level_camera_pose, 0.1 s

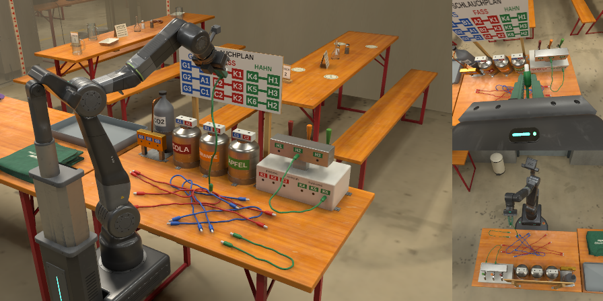R -19 505 1668, 37 69 63, 86 0 -51, 14. Base. Camera 1099, 0 43 90, 100 1 0
R495626667537569563586500449014 B500500500

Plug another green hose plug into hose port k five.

R505642660537570561585500448000
